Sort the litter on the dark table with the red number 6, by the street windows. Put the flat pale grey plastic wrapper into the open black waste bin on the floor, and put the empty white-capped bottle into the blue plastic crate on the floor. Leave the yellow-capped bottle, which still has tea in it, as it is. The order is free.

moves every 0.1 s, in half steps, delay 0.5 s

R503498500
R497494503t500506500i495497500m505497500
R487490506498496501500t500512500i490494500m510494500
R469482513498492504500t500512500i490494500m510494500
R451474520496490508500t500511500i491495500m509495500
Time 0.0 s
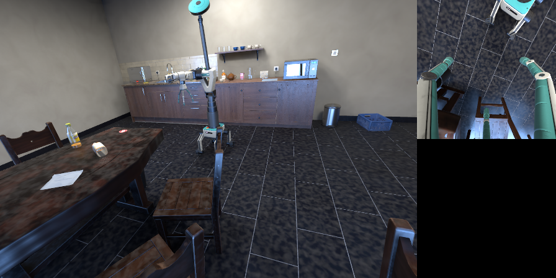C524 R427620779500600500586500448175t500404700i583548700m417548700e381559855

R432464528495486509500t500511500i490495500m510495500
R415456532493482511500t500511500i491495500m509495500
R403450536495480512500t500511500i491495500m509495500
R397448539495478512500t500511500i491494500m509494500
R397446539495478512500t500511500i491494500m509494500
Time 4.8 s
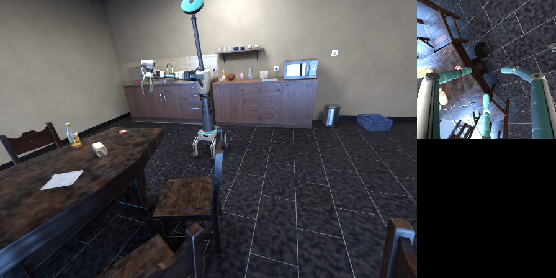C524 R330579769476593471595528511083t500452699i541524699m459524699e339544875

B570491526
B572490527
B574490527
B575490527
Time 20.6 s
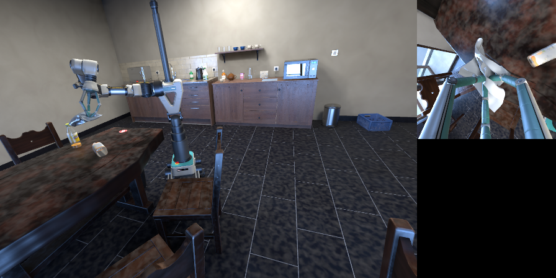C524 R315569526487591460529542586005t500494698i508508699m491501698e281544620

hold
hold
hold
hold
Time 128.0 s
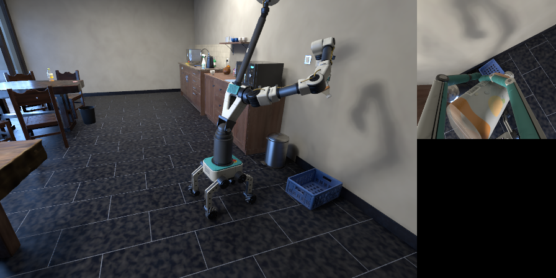C524 R723564658546588510445537425052t500479697i495487695m446531700e664551582

Rt500512497i479495490m527485499 B501499501
B503496503
Ri484500494m525487499 B508487508
Rt500495501i494507500m512494500 B515476515
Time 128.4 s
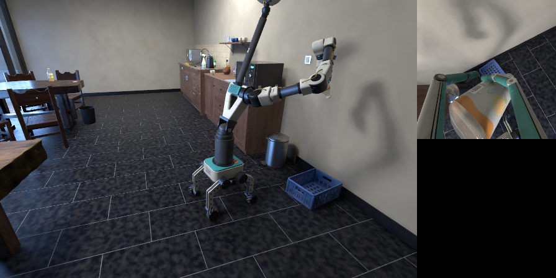C524 R725564658546588511446537424054t500472698i499492698m444532699e667551582

Rt500492502i498509502m507497500 B523465522
B529456528
Rt500501500i491504498m513493500 B533450532
Rt500509498i485496493m520489499 B536448534
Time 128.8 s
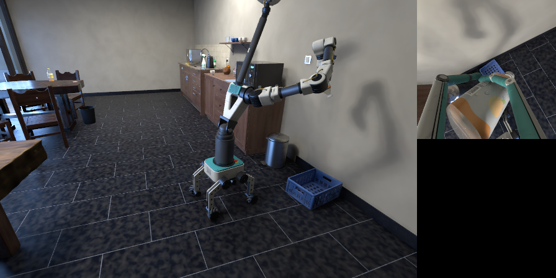C524 R726564659546588511447537424052t500479697i495487695m446530700e668551583

Rt500513496i489494492m519489498 B537448535
Rt500512497m515491498 B536450534
Rt500493503i519511508m493504501 B532454531
Rt500494505m499500502 B527461526
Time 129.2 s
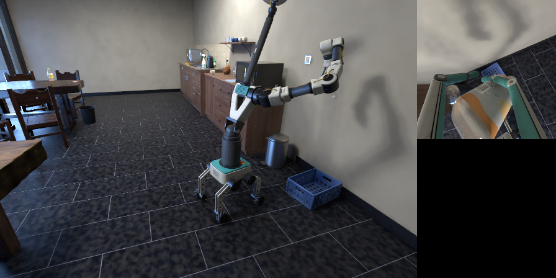C524 R742564664545588514452537421049t500472698i495495697m451528700e686552582

Rt500497503m503498501 B520469520
Rt500503501m504498500 B513480513
Rt500505500m505498500 B506491506
Rt500505500m504498500
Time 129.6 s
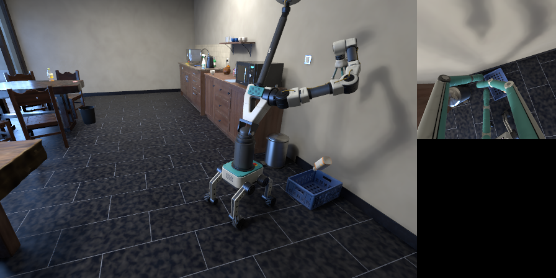C524 R764565672543588519460537416032t500486695i483490689m472516698e716552586

Rt500505500
Rt500505500m504497500
Rt500505500m504497500
Rt500505500m504498500
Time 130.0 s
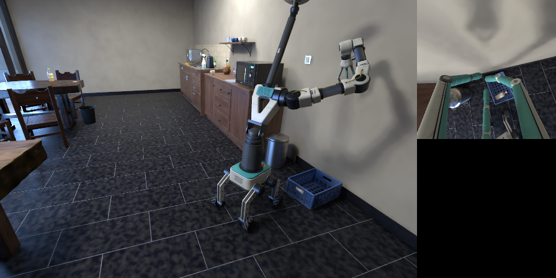C524 R775565677542588521464537414025t500481700i502501699m471517699e735551591

Rt500505500m504498500
Rt500505500m504498500
Rt500506500m504498500
Rm504498500
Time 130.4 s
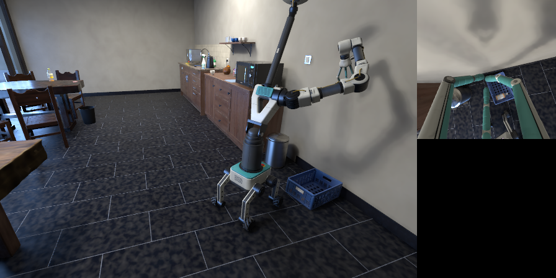C524 R774564679542588521465537414016t500488699i502501699m476514699e735551592

Rm504498500
Rm504497500
Rm504497500
Rm504498500
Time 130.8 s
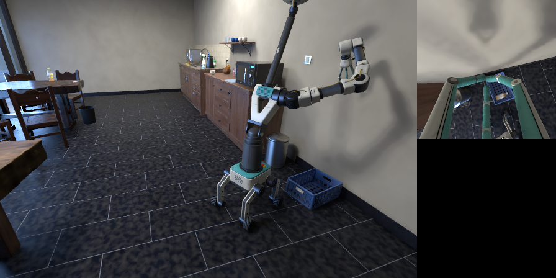C524 R775564678542588521464537414009t500493700i502503699m481511699e735551591

Rm504498500
Rm504498500
Rm504498500
R496504500t500494499i507501500m499500500
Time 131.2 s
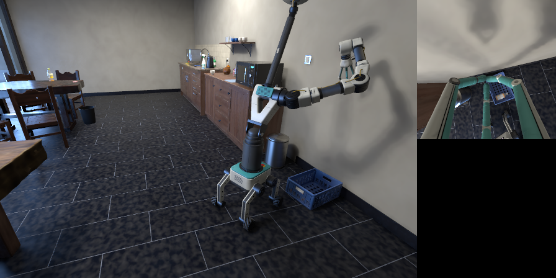C524 R775564678542588521464537414005t500495700i503504700m486508699e735551591

R494516500498498502500t500489499i512504500m494503500
R490538500498498504500t500484499i515507500m489506500
R484564502496496506500t500483500i515509500m486508500
R478590504496494508500t500483500i515509500m485509500
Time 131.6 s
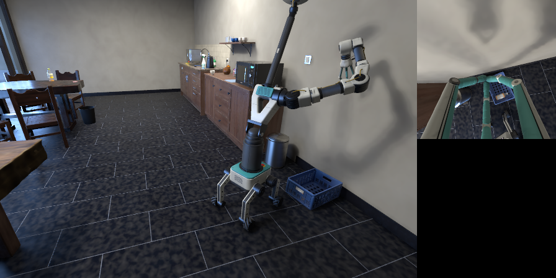C524 R775564678542588521464537414001t500495700i503504700m491505699e735551591

R474610502494492510500t500484500i515509500m485509500
R474622504492490512500t500484500i515508500m486509500
R472630502492490512500t500484500i515508500m486508500e504550474
R472630504492490512500t500484500i515508500m485508500
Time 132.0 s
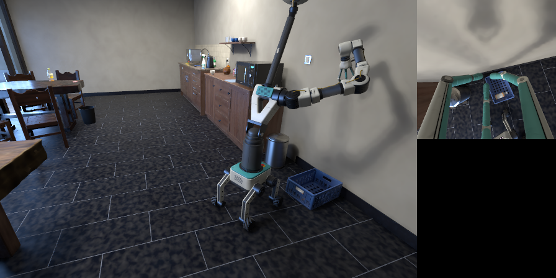C524 R774569678541589520465536414026t500480699i517510700m483509700e736553590

R472630502494492512500t500484500i515509500m485508500
R472630504494492514500t500487500i512507500m488507500
R472632504492492514500
R472630504492490512500
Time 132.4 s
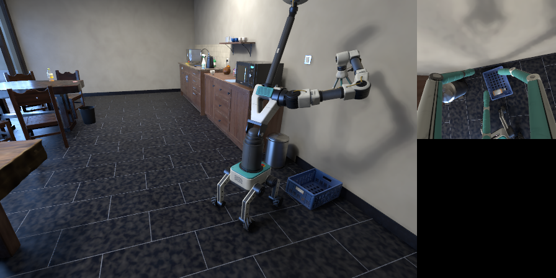C524 R770589678535592518467530411071t500458700i536521700m464521700e737561586

R472630504492490512500e502538492
R472630502494490512500
R472630504494490512500
R472632504494490512500
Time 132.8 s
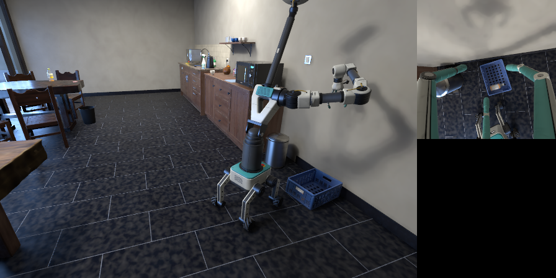C524 R765613679527595516470524408112t500438700i554531700m447531700e738569583

R472632504492492512500
R472630502492492512500e506538512
R472630500492492512500e506538516
R470630494494490512500e504540516
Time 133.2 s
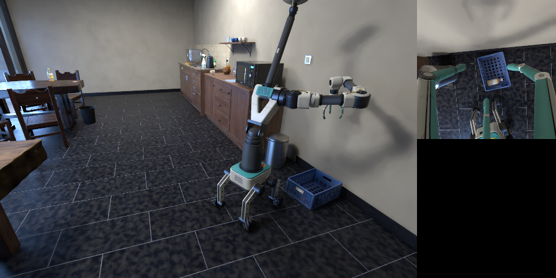C524 R760636679519597512474517405114t500436700i555532700m445532700e738576582

R470630492494490512500e504544516
R470630488494490512500
R470628486494492512500
R470630484494492512500
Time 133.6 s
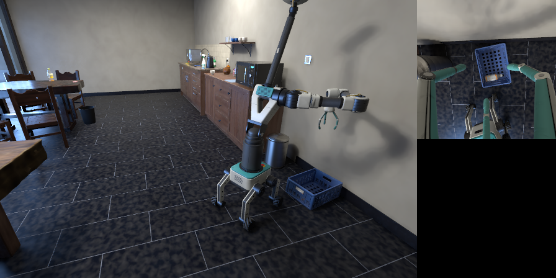C524 R755660679511599508478511403114t500436700i555532700m445532700e739583584

R468630484492492512500
R468630482492490510500e502552532
R468628484492490510500e500554534
R470628484494490510500e498556538
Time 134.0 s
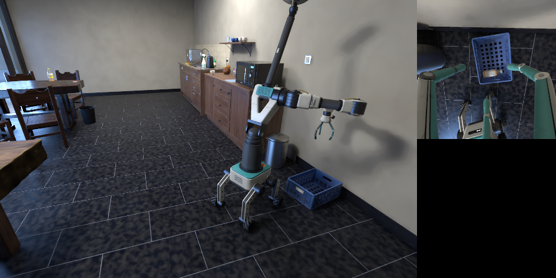C524 R749684678502600504483505402114t500436700i555532700m445532700e740590587

R470630484494492512500e496560542
R470630484494492512500e492566544
R470630484494492510500
R472630486494492510500
